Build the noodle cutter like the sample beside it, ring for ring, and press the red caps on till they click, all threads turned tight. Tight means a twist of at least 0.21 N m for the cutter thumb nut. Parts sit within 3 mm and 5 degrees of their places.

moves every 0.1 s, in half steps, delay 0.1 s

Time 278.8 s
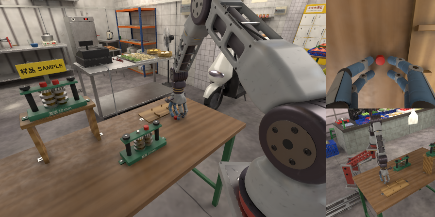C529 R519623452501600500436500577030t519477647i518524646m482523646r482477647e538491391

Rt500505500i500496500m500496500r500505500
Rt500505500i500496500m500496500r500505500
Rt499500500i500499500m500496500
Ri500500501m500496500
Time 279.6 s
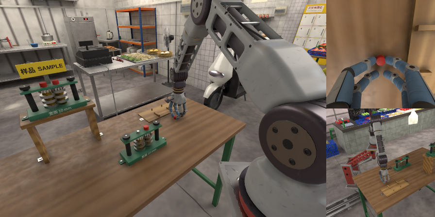C529 R519623452501600500436500577017t518484646i518517647m482512645r482491645e538491391

R499488498t500513495i500481492
R494472492m500493497
R482452479500494500500
R471436464500488500500
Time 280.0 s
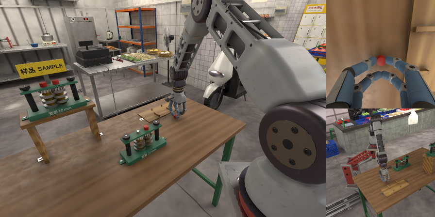C529 R519620451501600500436500577016t518485646i518517646m482507642r482495642e538488390

R460434450499478498500
R452438438499466498500
R446444433500458500500
R443448430498456501500
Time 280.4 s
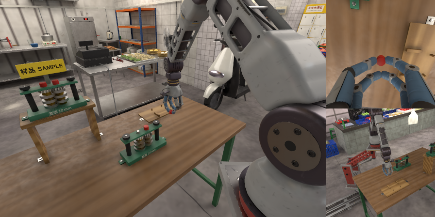C529 R512608443501600501427500568016t518485646i518517646m482507643r482495642e534476380

R442454428497452500500
R441458427500448500500
R440462425500448500500
R440466425498450501500
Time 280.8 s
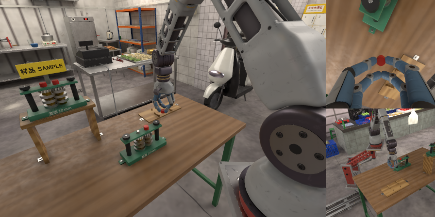C529 R498596425501600501406500534016t518485646i518517646m482507643r482495642e529466367

R437470425497452500500
R438476422499454498500
R438482422500460500500
R439490423498466501500
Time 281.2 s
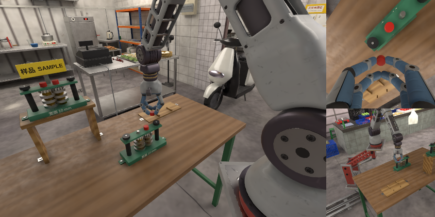C529 R485590408501600501400501498016t518485646i518517646m482507643r482495642e524460355

R443502430498476501500
R453514440498488501500
R469516461500496500500
R483516480
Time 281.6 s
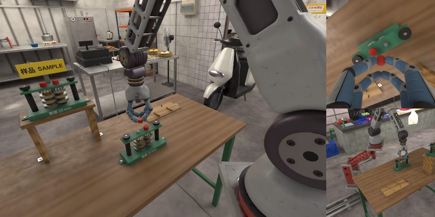C529 R473590393500600501402500479016t518485646i518517646m482507643r482495642e519458347

R494510492498500501500
R498504497
hold
hold
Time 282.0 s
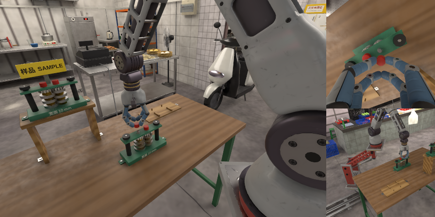C529 R470592390500600501402500479016t518485646i518517646m482507643r482495642e517459347

hold
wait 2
R504502492
R507502482
R507502480
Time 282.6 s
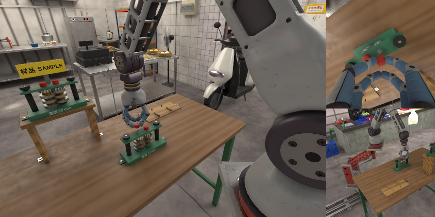C529 R471592389500600501402500479016t518485646i518517646m482507643r482495642e517459347

R507506482
R505508489
R501508494
R500508497
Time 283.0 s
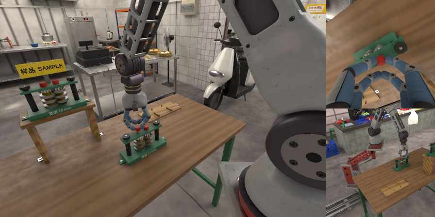C529 R472593386500600501402500479016t518485646i518517646m482507643r482495642e517458345

R500508500
R500508500
R500508500
hold
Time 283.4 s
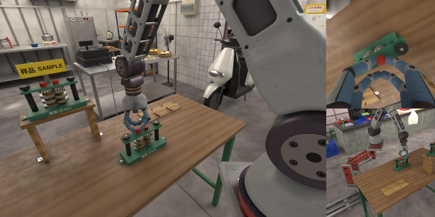C529 R472595386500600501402500479016t518485646i518517646m482507643r482495642e516459346

hold
hold
R500506500
R500510500
hold
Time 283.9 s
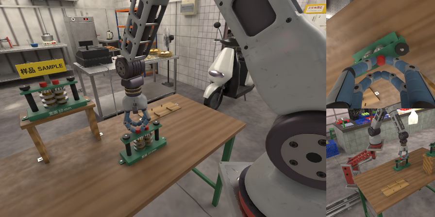C529 R472596386500600501402500479016t518485646i518517646m482507643r482495642e516459346

hold
hold
Rt500507498i500490497m500496499r500504499
Rt500499500i500499500m500499500r500501500
Ri500501500m500501500r500499500
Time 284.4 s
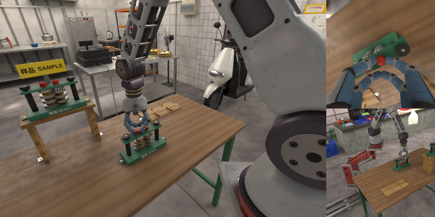C529 R472597386500600501402500479017t518485646i518517646m482507643r482495642e515460347

hold
Rt500500499i500501499m500501499r500499499
Rt500499500m500501500r500499500
Rt500495500i500504500m500505501r500495501
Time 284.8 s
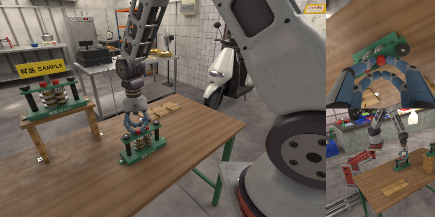C529 R472597386500600501402500479020t518483646i518519646m482509643r482494642e515460347

Rt500495500i500504500m500509502r500489502
Rt500497500m500510502r500488503
Ri500501500m500508502r500491502
R500494500i500499500m500505502r500494502
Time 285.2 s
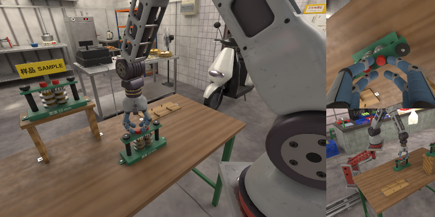C529 R472597386500600501402500479029t518478646i518523646m482516644r482485644e515460347

R500484500
R500478500
R500480500
R500486500m500501500
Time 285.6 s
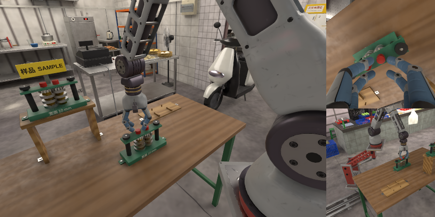C529 R472594386500600501402500479028t518478646i518522646m482521646r482479646e517458345

hold
Rr500499500
hold
hold
R505498504t500503500i500498500m500497500r500503500
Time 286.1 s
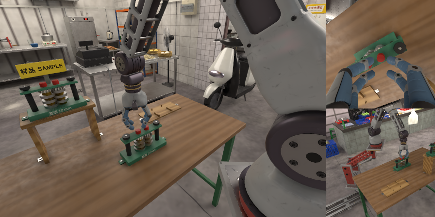C529 R472592386500600501402500479028t518478646i518522646m482522646r482478646e518457345

R510496510t500504500i500496500m500496500r500504500
R517496517t500504500m500496500r500504500
R523498521t500504500i500496500m500496500r500504500
R527500523t500504500i500496500m500496500r500504500
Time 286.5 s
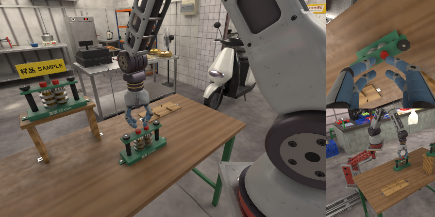C529 R475591388500600501402500479020t518482646i518518646m482518646r482482646e519457345

R524502522t500504500i500496500m500496500r500504500
R516502515t500504500i500496500m500496500r500504500
R509504508t500504500i500496500m500496500r500504500
R504506502t500504500i500496500m500496500r500504500
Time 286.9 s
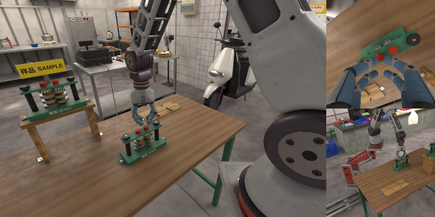C529 R479592392500600501402500479010t518488646i518514646m482514646r482487646e521457348

R501506502t500504500i500496500m500495500r500504500
R500504500t500504500i500496500m500495500r500504500
R500504500t500504500i500496500m500495500r500504500
R500506500t500504500i500496500m500495500r500505500
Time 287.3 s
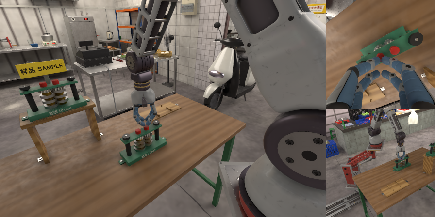C529 R479593392500600501402500479000t518493646i518509646m482508647r482491646e521458348

R500508500i500496500
R500512500t500504499i500494498m500494498r500506498
R500518500t500514493i500479490m500479489r500521489
R500524500t500525485i500465477m500465476r500535476
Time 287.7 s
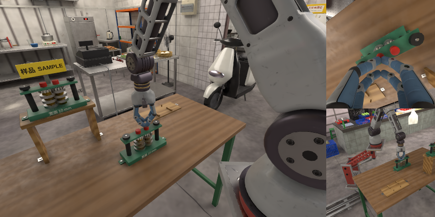C529 R479594393500600501402500479000t518495647i518507646m482506647r482494647e521458349

R499530498t500530479i500459468m500459466r500541467
R499534498i500460469m500459467
R499540498i500460470r500540468
R499540498t500528481m500460468
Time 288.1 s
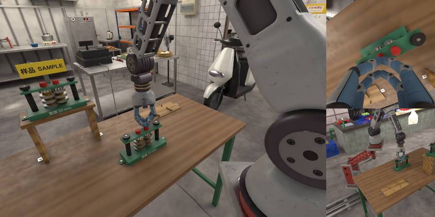C529 R480594393500600500402500479000t518496645i518505645m482504646r482495646e520459350

hold
Ri500461471
hold
R499536498
R499524498
R499508498
